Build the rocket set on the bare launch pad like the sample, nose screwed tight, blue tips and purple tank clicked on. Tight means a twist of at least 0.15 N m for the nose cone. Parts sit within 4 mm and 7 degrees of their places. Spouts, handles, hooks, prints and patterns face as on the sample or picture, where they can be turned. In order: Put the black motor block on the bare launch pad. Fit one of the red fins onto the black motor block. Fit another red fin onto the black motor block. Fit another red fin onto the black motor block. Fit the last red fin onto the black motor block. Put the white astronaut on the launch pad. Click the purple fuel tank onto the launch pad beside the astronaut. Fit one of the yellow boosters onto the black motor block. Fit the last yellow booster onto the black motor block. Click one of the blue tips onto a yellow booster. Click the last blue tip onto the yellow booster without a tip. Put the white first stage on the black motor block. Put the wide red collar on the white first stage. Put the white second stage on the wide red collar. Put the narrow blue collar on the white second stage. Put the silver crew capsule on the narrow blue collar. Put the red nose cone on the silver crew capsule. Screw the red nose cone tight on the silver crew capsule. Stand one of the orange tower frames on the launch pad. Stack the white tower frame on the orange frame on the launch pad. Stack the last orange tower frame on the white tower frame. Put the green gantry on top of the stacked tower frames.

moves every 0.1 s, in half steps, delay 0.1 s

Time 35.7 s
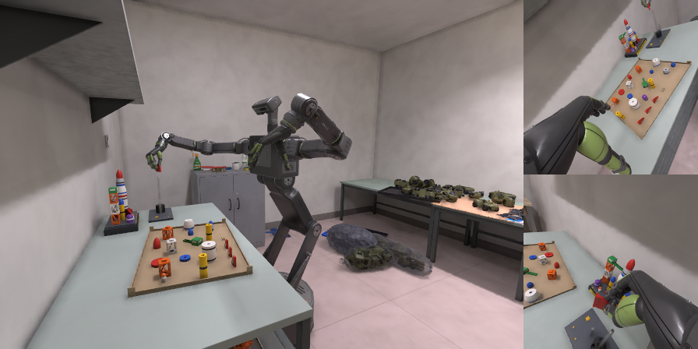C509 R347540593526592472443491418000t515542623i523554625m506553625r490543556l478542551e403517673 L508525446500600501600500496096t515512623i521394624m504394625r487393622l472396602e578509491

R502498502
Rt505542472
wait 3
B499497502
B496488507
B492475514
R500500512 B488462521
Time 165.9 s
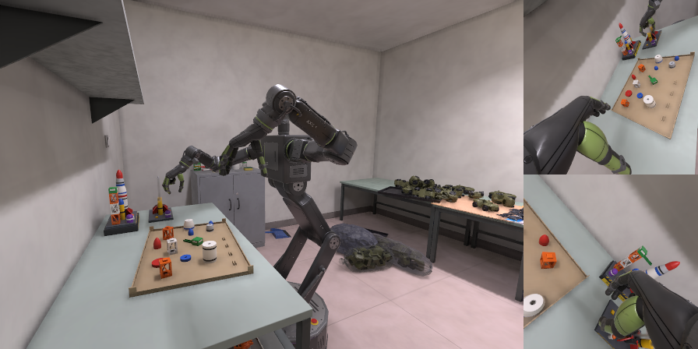C509 R385568556493599508419498442039t515520625i524574626m507573625r490540566l478539560e428543637 L489525419500600501597500476096t515512623i521394624m504394625r487393622l472396602e566509449

R561546433502472502500e506520460
R561548431502472502500e506518458
R561548433502470502500
R560550435502470502500
R558552438502474502500
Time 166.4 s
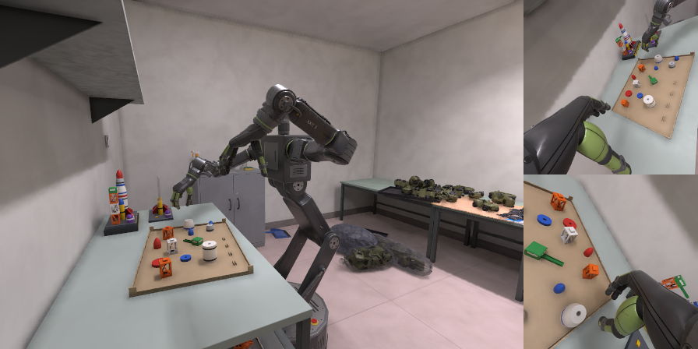C509 R402582536488599508438499421039t515520625i524574626m507573625r490540566l478539560e430550626 L489525419500600501597500476096t515512623i521394624m504394625r487393622l472396602e566509449

R550550447502478502500
R539544457500480502500
R528534473500486502500
R517522485500492502500
R507510495
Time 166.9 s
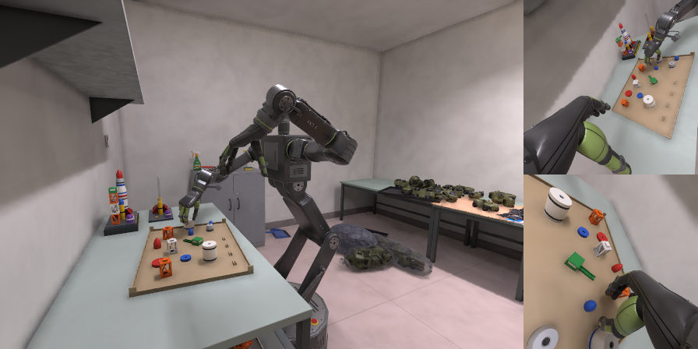C509 R413596522484598508456500410039t515519625i524574626m507573625r490540566l478539560e434556616 L489525419500600501597500476096t515512623i521394624m504394625r487393622l472396602e566509449

hold
hold
hold
R502502502
R502510502
R500524502
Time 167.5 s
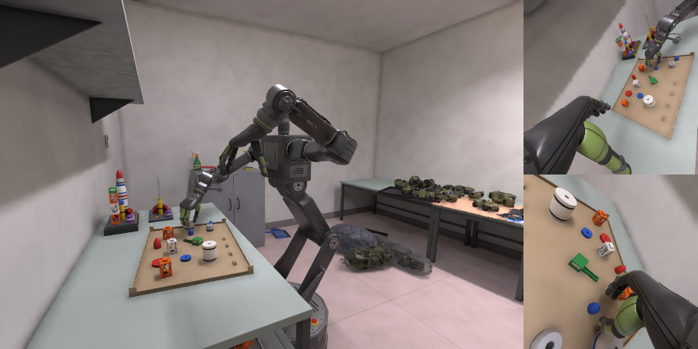C509 R414598521484598507457499410039t515519625i524574626m507573625r490540566l478539560e435557616 L489525419500600501597500476096t515512623i521394624m504394625r487393622l472396602e566509449

R500532502
R502534502
R502532502
R502522502
R500510502
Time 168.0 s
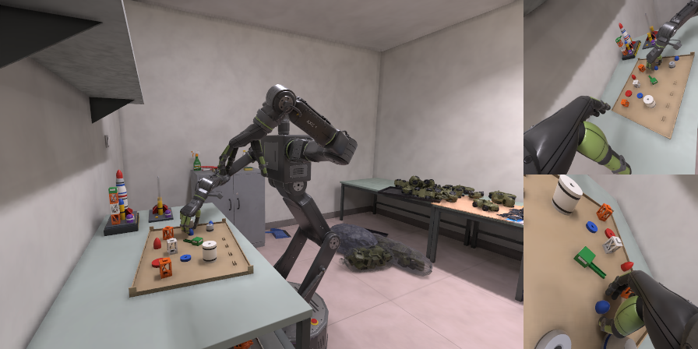C509 R414607520484598507457500410039t515519625i524574626m507573625r490540566l478539560e438561616 L489525419500600501597500476096t515512623i521394624m504394625r487393622l472396602e566509449

hold
hold
hold
Rt500506500i500494500m500495500
hold
Rt500506500i500493500m500495500
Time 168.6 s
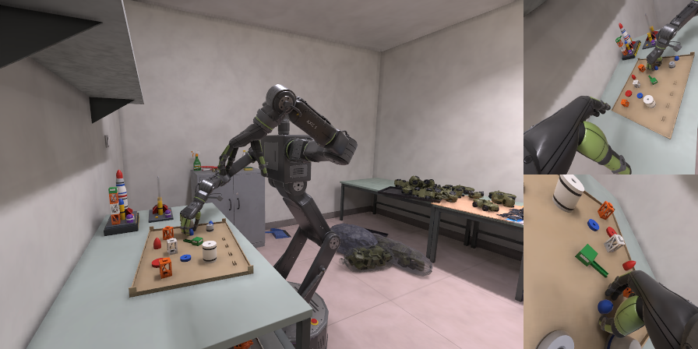C509 R414608520484598507457499410033t515522625i524571626m507571625r490540566l478539560e438561615 L489525419500600501597500476096t515512623i521394624m504394625r487393622l472396602e566509449

Rt500505500i500493500m500495500
Rt500505500i500493500m500495500
Rt500505500i499493500m500495500
Rt500500499i499498499m500495500
Rt501500499m500495500
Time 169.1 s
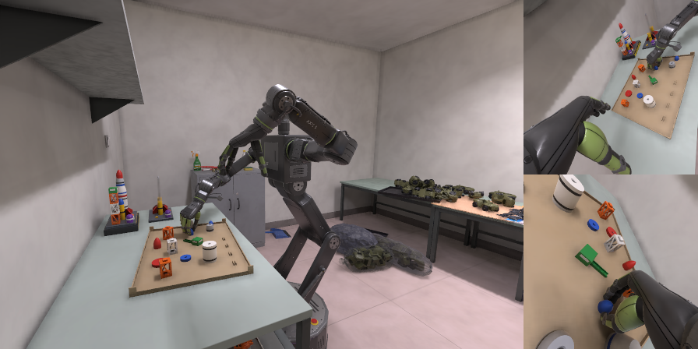C509 R414608520484598507457499410020t514528625i524563627m507563625r490540566l478539560e438561615 L489525419500600501597500476096t515512623i521394624m504394625r487393622l472396602e566509449

Rm500494500
Rt501509498i500495499m500499499r500500499l501500499
Rt501515497i499492499m499498498r500500497l501500497
Ri499493499
Rt501514497i499492498m500495498r500500497l501500497
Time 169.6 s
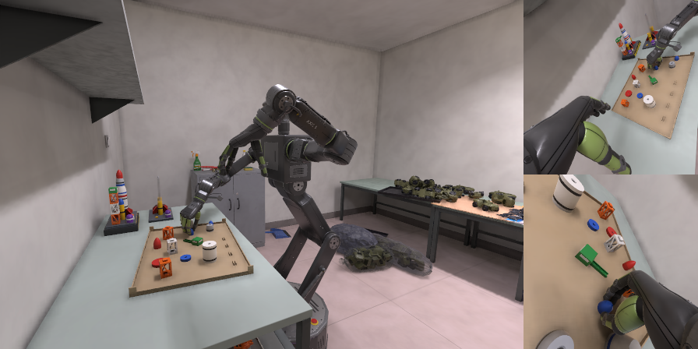C509 R414608520484598507457499410018t515529624i524562626m506561625r490540564l479539558e438561615 L489525419500600501597500476096t515512623i521394624m504394625r487393622l472396602e566509449

Rr500500497l501501497
R501498504i498491497r500500497
R501486504r500500497l500500498
R499472506t502514496m499495497r500500497l500500498
R489452514498502500500l500500498e482476509
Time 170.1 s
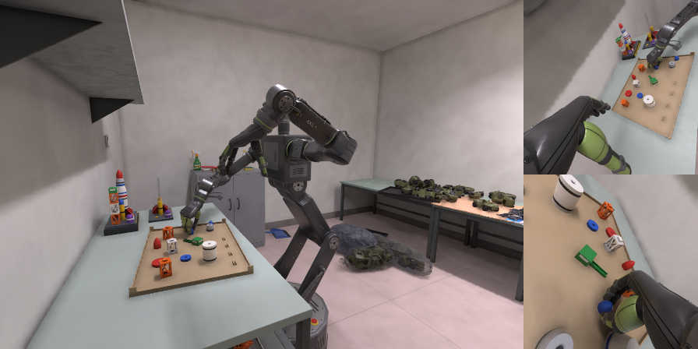C509 R414606521484598507457499410017t514529624i524561626m507561625r490540560l479539554e438560616 L489525419500600501597500476096t515512623i521394624m504394625r487393622l472396602e566509449

R479438524498506500500t502515496r500501498l500501498
R465432540498508500500i499491497m500495498
R452436554500512500500i499490497l500501499
R440450563500514500500t502516495r499501499l500501499
R433462570498514500500m500494498
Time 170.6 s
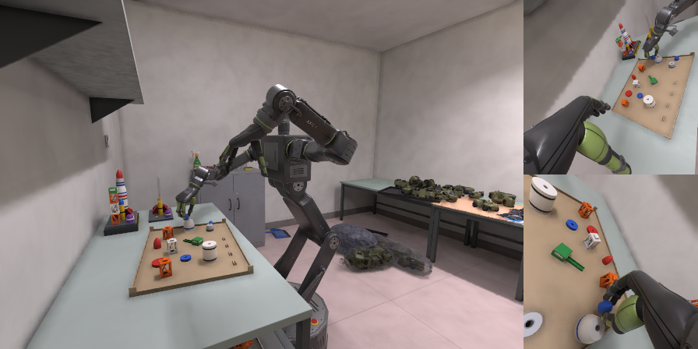C509 R403589532484598507449498414016t514529624i525561626m506561625r490541557l478541551e432552625 L489525419500600501597500476096t515512623i521394624m504394625r487393622l472396602e566509449

R429474577500516500500i498490496r500501499
R427480579500518500500r500502499
R427484579500518500500e496478548
R427484579500516500500t503517495m500493497e497476546
R427484579498516500500i497490497
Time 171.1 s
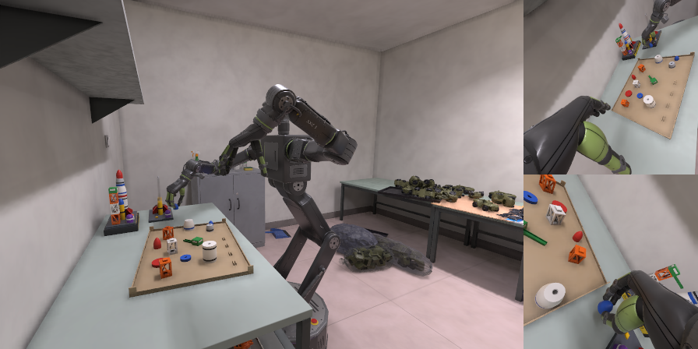C509 R385584552486599509437498422016t514530624i525560625m506561625r490543556l478541551e430548637 L489525419500600501597500476096t515512623i521394624m504394625r487393622l472396602e566509449

R427484579498518500500
R427484579500518500500
R427484579500516502500
R427486579500516502500
R427486577498516502500
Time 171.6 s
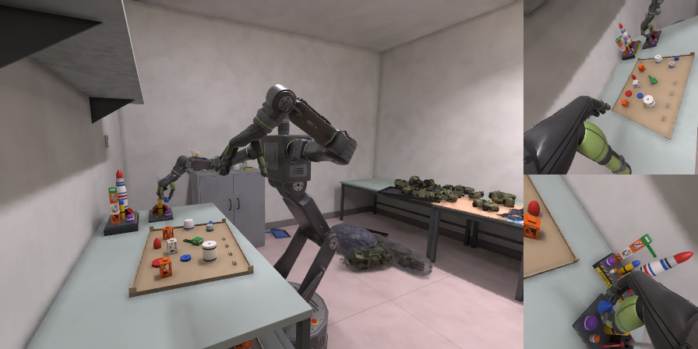C509 R362580576487599510424497435016t514530624i524561626m506561625r490543556l478541551e431542648 L489525419500600501597500476096t515512623i521394624m504394625r487393622l472396602e566509449

R435492570498516500500
R445498560500514500500
R463502543500510502500
R478502526
R489500514
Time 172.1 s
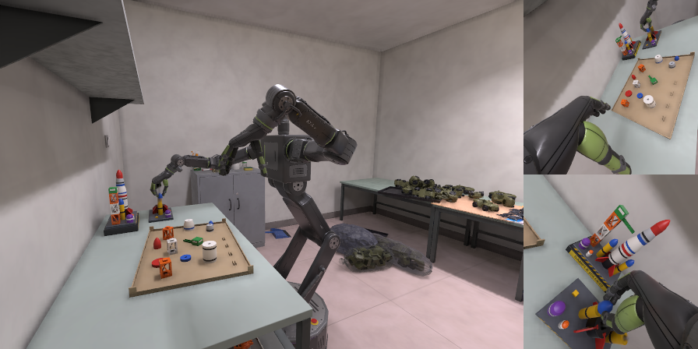C509 R350579589488599510418496443016t514530624i524561626m506561625r490543556l478541551e430540649 L489525419500600501597500476096t515512623i521394624m504394625r487393622l472396602e566509449

R497498505500502500500
Ri498489496
hold
hold
R502502502498500502500
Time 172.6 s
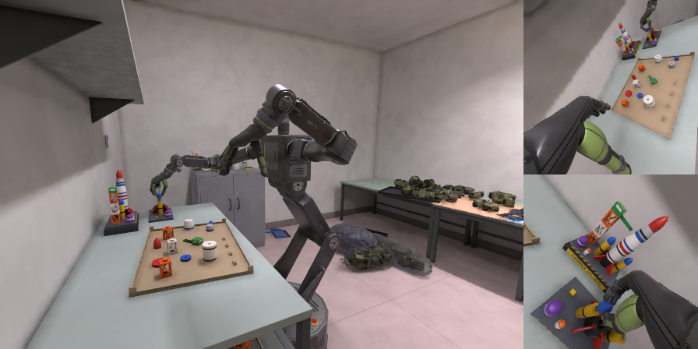C509 R349579590489599510417496444016t514530624i524561626m506561625r490543556l478541551e430540649 L489525419500600501597500476096t515512623i521394624m504394625r487393622l472396602e566509449

R504506503
R504508503498500502500
R502510502497500504500e503500507
R502510502
R502508502
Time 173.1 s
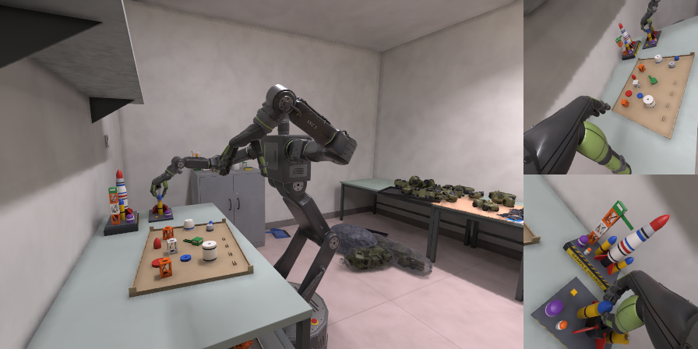C509 R349582590486599508417493444016t514530624i524560626m506561625r490543556l478541551e431541651 L489525419500600501597500476096t515512623i521394624m504394625r487393622l472396602e566509449

R502510502
R502512502
hold
R500500502500500500500
hold
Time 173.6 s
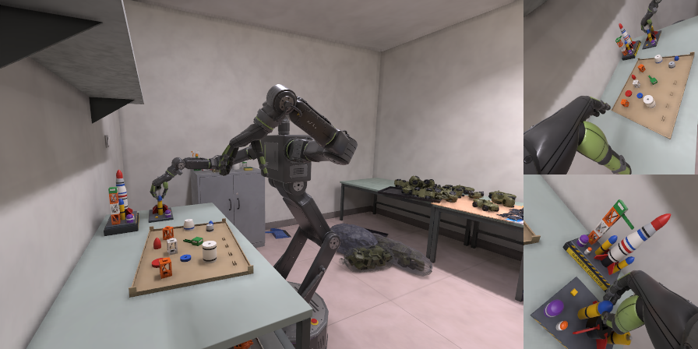C509 R349583590486599508417493444016t514530624i524560626m506561625r490543556l478541551e431542651 L489525419500600501597500476096t515512623i521394624m504394625r487393622l472396602e566509449

hold
R502500502t504517495i498488495m500494497
hold
hold
hold
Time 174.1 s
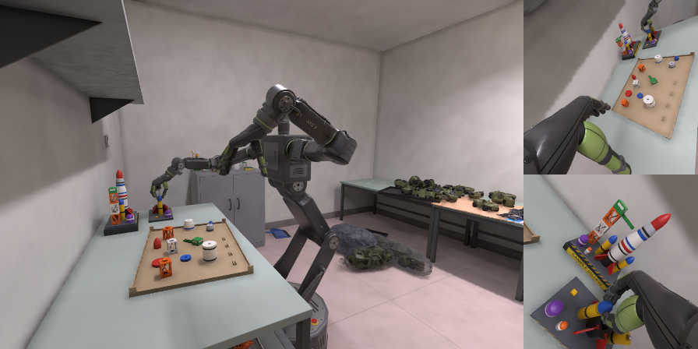C509 R349583590486599508417493444016t514529624i524560625m507561625r490543556l478541551e431542651 L489525419500600501597500476096t515512623i521394624m504394625r487393622l472396602e566509449

R502506502t505524492i497485495m499490496
R502512502t505526491i497484494
R502520502500500498500
R502526502
R502530502m500490496
R501534504t508527491i496485494
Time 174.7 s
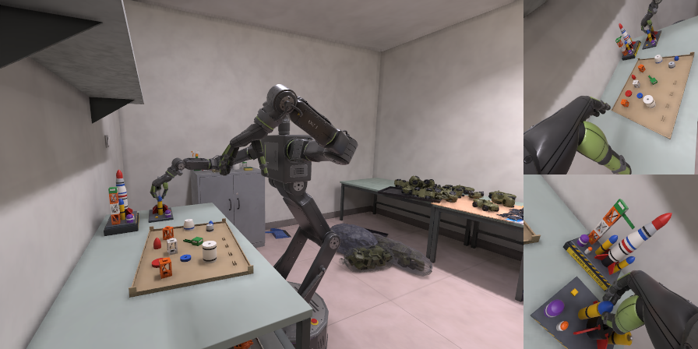C509 R349584590486599508417492444015t512529624i525559625m506560625r490543556l478541551e431542650 L490525419500600501597501476096t515512623i521394624m504394625r487393622l472396602e566509449

R501532504t506527490i497488496m499489495
R501524504
R501510504
R499498506
R499496504
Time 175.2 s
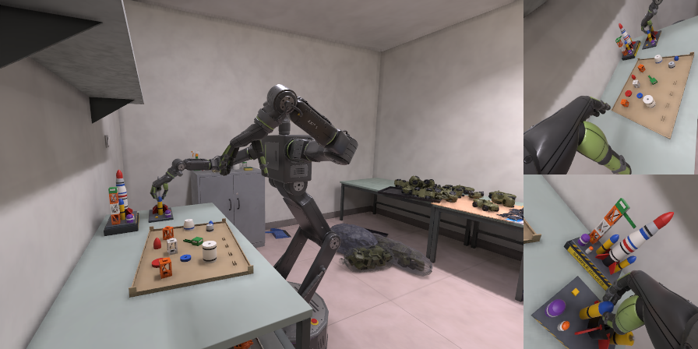C509 R349585590486599508417493444015t511530624i525559625m505561625r490543556l478541551e431543650 L490525419500600501597500476096t515512623i521394624m504394625r487393622l472396602e566509449

R501496504
R501496504
hold
Rt504520493i497490496m500491496
Rt501507499i499497499m500497499
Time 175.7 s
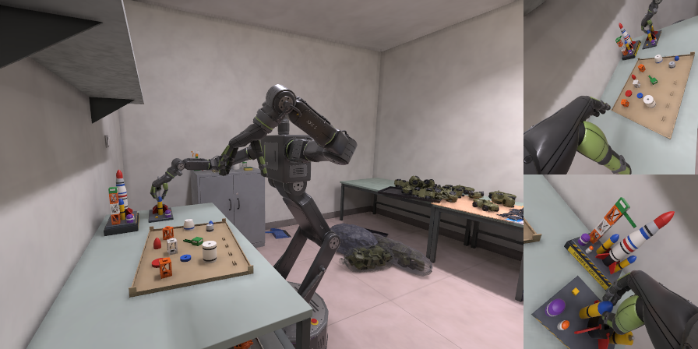C509 R349584590487599508417494444015t512530624i525559626m505560625r490543556l478541551e431542650 L489525419500600501597500476096t515512623i521394624m504394625r487393622l472396602e566509449

R500496502500498500500t500499500i500501500m500501500
Rt500497500i500503500m500503500
Rt500496500i500505500m500505500
R501498504498502500500t502491499i500513499m500510500r500498504l500500503
Rt502494500i499510500m501508500r500499504l500499503
Rt502497500i499506500r500498506l501498506
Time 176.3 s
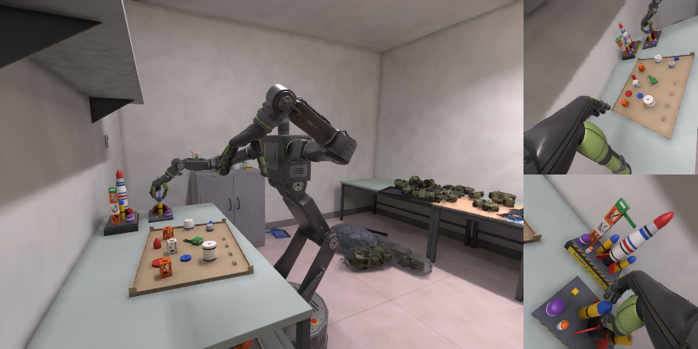C509 R348584590487599508418494444027t512524624i525566625m505567625r490542557l478541552e431542651 L489525419500600501597500476096t515512623i521394624m504394625r487393622l472396602e566509449

R502498500r500500504l500499503
Rt501501500r500500503l500500503
Rr500500502l500500502
Rr500500502
R502500500r500500502l500500501
Rl501500501
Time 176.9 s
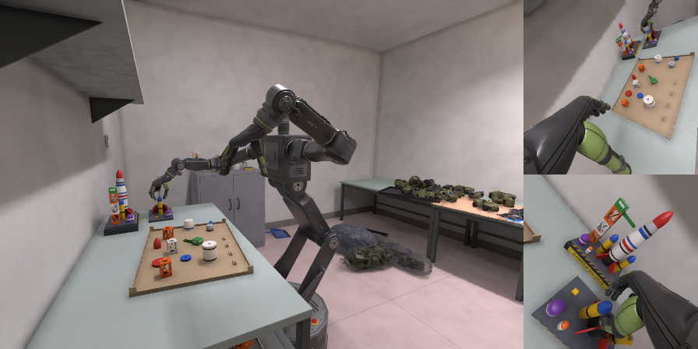C509 R349584590487599508417494444035t515522624i524572625m506571625r490541564l478540558e431542650 L489525419500600501597500476096t515512623i521394624m504394625r487393622l472396602e566509449

Rr500499501
Rr500499501
hold
R502492502t500498500i500501500m500502500
R504482501
R513474497i500501500m500502500
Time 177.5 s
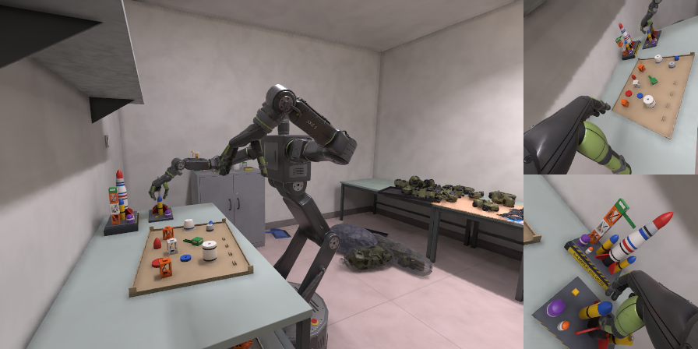C509 R349583590487599508417494444037t515521624i524573625m506572625r490540566l479540559e431542650 L489525419500600501597500476096t515512623i521394624m504394625r487393622l472396602e566509449

R529470490
R547474481498502498500
R565486472
R579500465498504498500
R588512461497504495500
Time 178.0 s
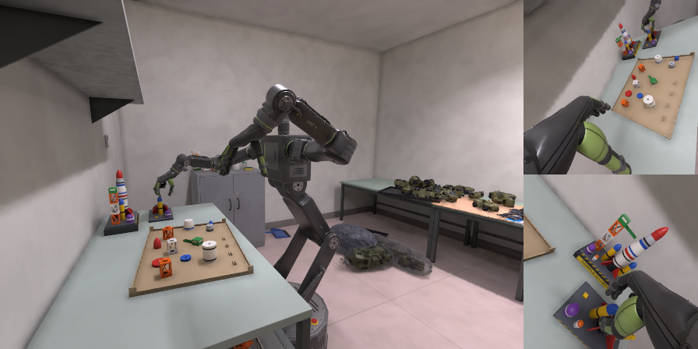C509 R363578582488599507416494446039t515520624i524573625m506574625r490540566l479540559e433542654 L489525419500600501597500476096t515512623i521394624m504394625r487393622l472396602e566509449

R590520459497504495500
R590524461497504495500e507518497
R590524459497504495500e506518493
R590522459497504495500
R590522459497504495500
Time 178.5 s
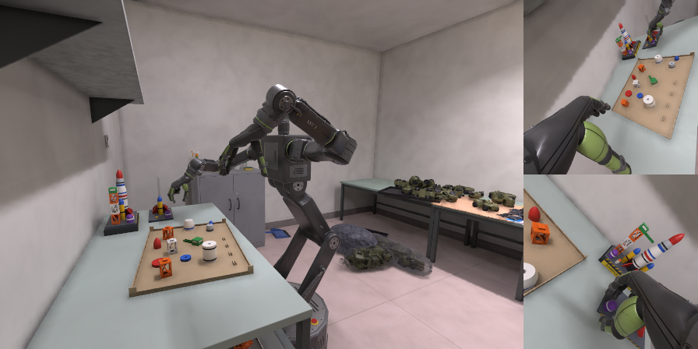C509 R386584571492600505414495449039t515520624i524573625m506574625r490540566l479540559e435547655 L489525419500600501597500476096t515512623i521394624m504394625r487393622l472396602e566509449

R590522461497504495500
R590524459497502495500
R590524459497502495500
R590522461497504495500
R590522461497504495500e509532455
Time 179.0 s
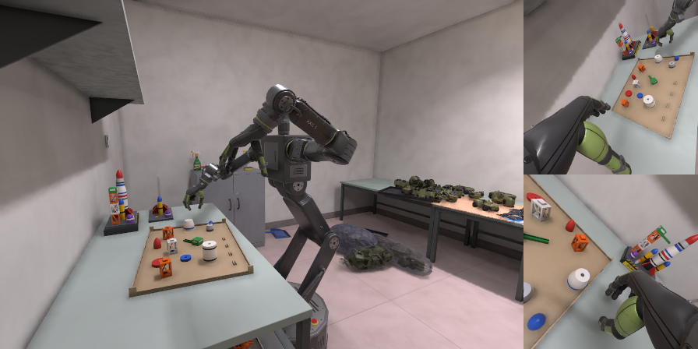C509 R410591559496600502412497452039t515520624i524573625m506574625r490540566l479540559e438556648 L489525419500600501597500476096t515512623i521394624m504394625r487393622l472396602e566509449

R583522464499502496500
R574518468498502498500
R558514475498502498500
R538508483498502498500
R522504492
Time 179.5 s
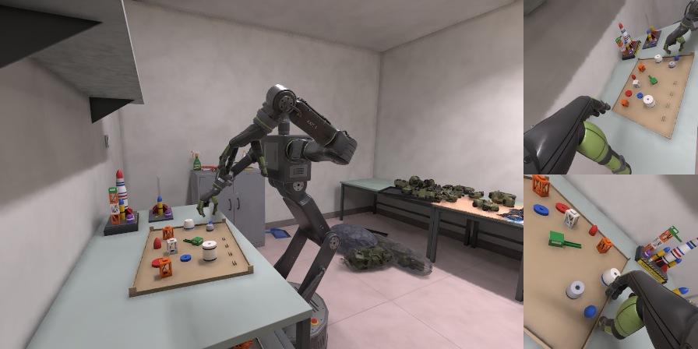C509 R430597550498600500411499454039t515520624i524573625m506574625r490540566l479540559e441565636 L489525419500600501597500476096t515512623i521394624m504394625r487393622l472396602e566509449

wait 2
R502498502
hold
R502502502
R500506502
R500516502
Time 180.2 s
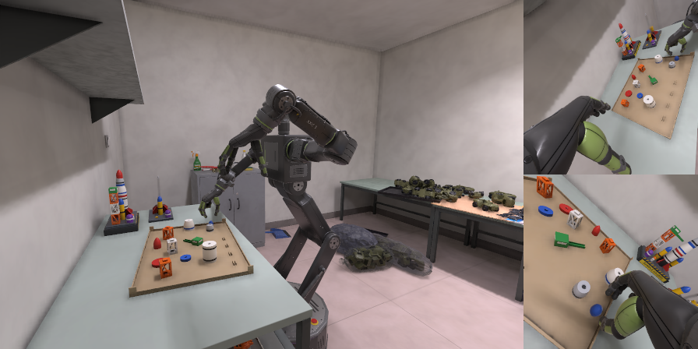C509 R432598549499600500411499454039t515520624i524573625m506574625r490540566l479540559e442566635 L489525419500600501597500476096t515512623i521394624m504394625r487393622l472396602e566509449

R500528502
R499536504
R502536502
R502528502
R502516502
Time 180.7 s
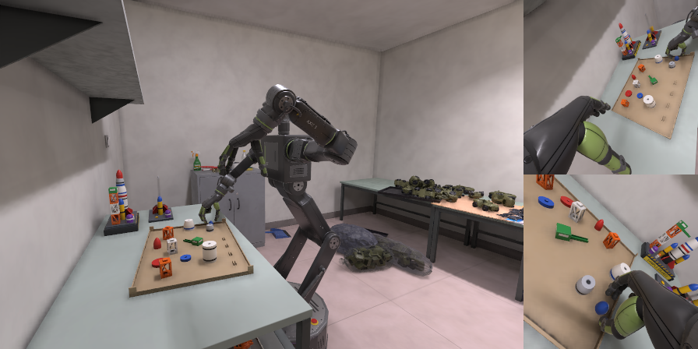C509 R432606549499600500411499454039t515520624i524573625m506574625r490540566l479540559e444569636 L489525419500600501597500476096t515512623i521394624m504394625r487393622l472396602e566509449

R500506502
hold
hold
Rt500505500i500495500m500495500
hold
Ri500495500m500495500
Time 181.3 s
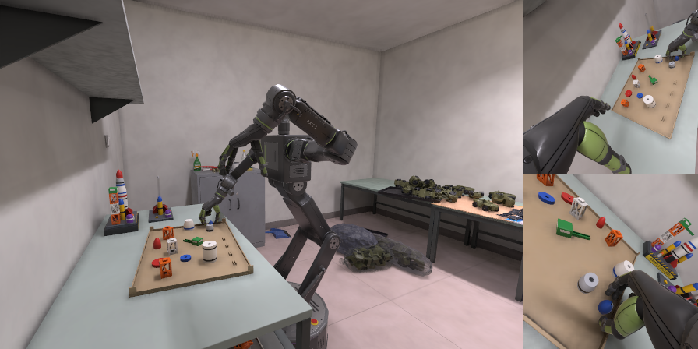C509 R432608549499600500411499454037t515521624i524572625m506573625r490540566l479540559e445570637 L489525419500600501597500476096t515512623i521394624m504394625r487393622l472396602e566509449

Rt500503500i500495500m500495500
Rt500503500i500495500m500495500
Rt500503500i500495500m500495500
Rt500504500i500495500m500495500
Rt500504500i500494500m500495500
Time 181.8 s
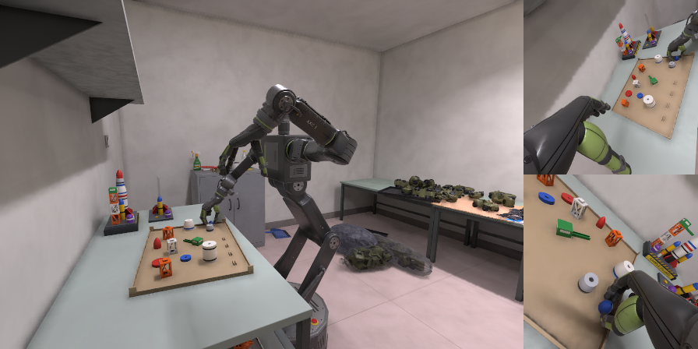C509 R432608549499600500411499454022t515527624i524564626m506564625r490540566l479540559e445570636 L489525419500600501597500476096t515512623i521394624m504394625r487393622l472396602e566509449

Rt500499500i500499500m500495500
Rt501505499i499497499m500499499
Rt501512497i499495498m500497498r500500498l500500498
Rt501514497i499494498m500497498r500500497
Rm500496498r500500497l500500497
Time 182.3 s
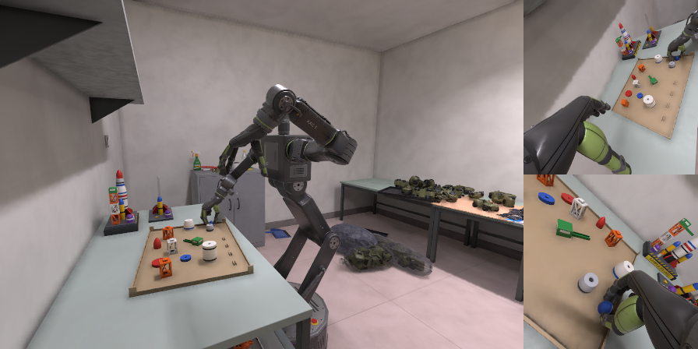C509 R432608549499600500411499454018t515528624i524561626m506561625r490540566l479540559e445570636 L489525419500600501597500476096t515512623i521394624m504394625r487393622l472396602e566509449

Rt502513497i499493498m500494498r500500497
R501496504i499492498r500500497l501501498
R499488504t502514497m499494498r500500497l501501498e492492498
R495476505498502500500t501514496r500500497l500501498e488488500
R485460513498504500500l500500498
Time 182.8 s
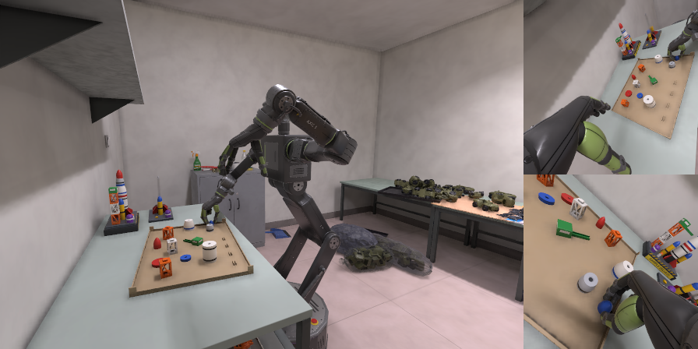C509 R431607549499600500411499454017t515529624i525561626m506560625r490540561l479540555e445569637 L489525419500600501597500476096t515512623i521394624m504394625r487393622l472396602e566509449

R471448523500506500500t501514496i498491497r500501497l500500498
R454442534500510500500m500494497l500501498
R440440543500512500500t502514496
R431442549500514500500t502515495r499501499l500501499
R428444553500514500500m500493497
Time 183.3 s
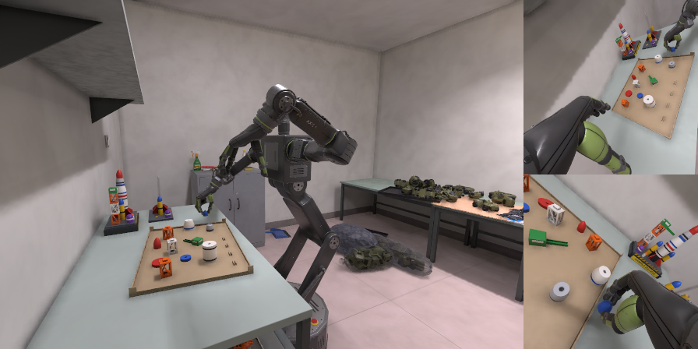C509 R421593556499600499408499461016t515529624i524561626m506560625r490541557l478542552e440562641 L489525419500600501597500476096t515512623i521394624m504394625r487393622l472396602e566509449

R426446552500514500500i498490496r500501499e481456531
R424446552500516502500t502516495r500502499
R426446552500516502500
R426446552502516500500t502517495
R426444552502514500500
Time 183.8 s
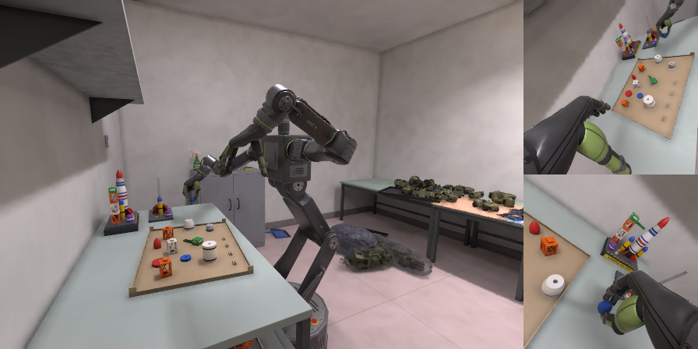C509 R399577571498600499403498476016t515529624i524561625m506560625r490543556l478542551e435550651 L489525419500600501597500476096t515512623i521394624m504394625r487393622l472396602e566509449

R426446552500514502500
R426446552500516502500
R426446552500516502500
R424444552500516502500
R426446552500514500500
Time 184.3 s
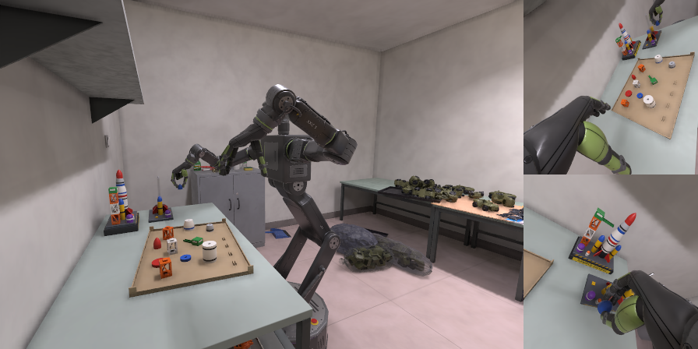C509 R380564584498600500401498489016t515529624i524561625m506560625r490543556l478542551e433543654 L489525419500600501597500476096t515512623i521394624m504394625r487393622l472396602e566509449

R426446552500514500500e486462497
R426446552500516502500
R426450554500516502500
R428458553500514502500
R433480550502514502500
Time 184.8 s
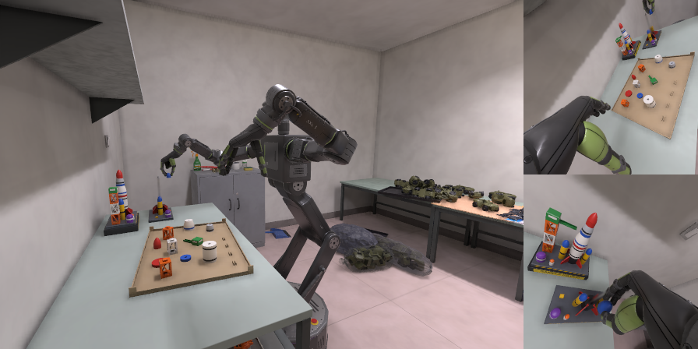C509 R359549598498600499400498504016t515529624i524561625m506560625r490543556l478542551e429533652 L489525419500600501597500476096t515512623i521394624m504394625r487393622l472396602e566509449

R438508542502514502500
R450544535500510502500
R462570527500508502500
R473590521502506502500
R480596516500504502500
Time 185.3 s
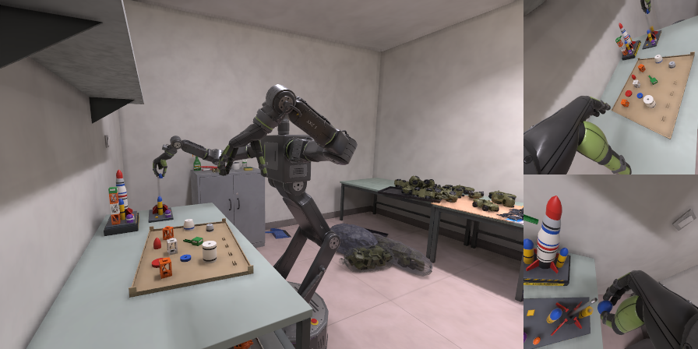C509 R343558609498600500401498515016t515529624i524561625m506560625r490543556l478542551e428535648 L489525419500600501597500476096t515512623i521394624m504394625r487393622l472396602e566509450

R485590513500504502500
R487576512e505522495
R493552507500502500500
R497532505
R499514504
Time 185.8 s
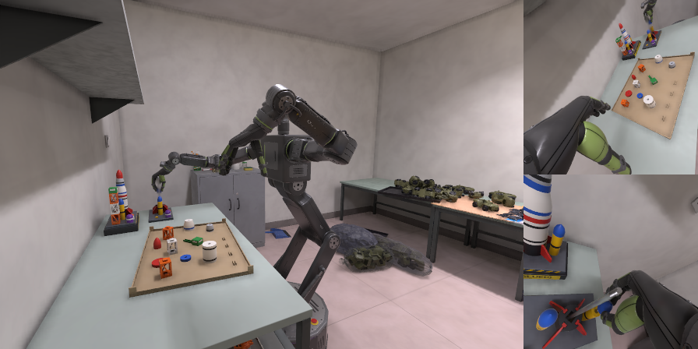C509 R339578612498600500402498518016t515529624i524561625m506560625r490543556l478542551e430541647 L489525419500600501597500476096t515512623i521394624m504394625r487393622l472396602e566509450

hold
R502498502500500502500
hold
hold
hold
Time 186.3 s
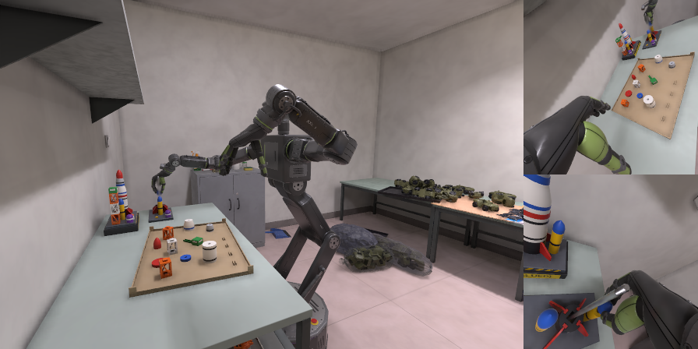C509 R338580612497600500402497518016t515529624i524561625m506560625r490543556l478542551e430541648 L489525419500600501597500476096t515512623i521394624m504394625r487393622l472396602e566509450

R502502502
R502506502
R502508502
R502508502
R502510502
R502510502
